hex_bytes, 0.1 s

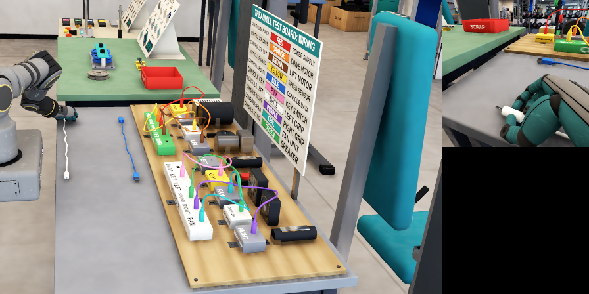R -503 741 1956, -17 71 68, 97 0 24, 3, tips 15 27 90, 16 47 91, 5 37 59. Base. Camera 1542, 3 38 92, 100 -7 0

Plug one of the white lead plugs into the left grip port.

80B8027F6800800800FFF800800800800800800800800800800800800
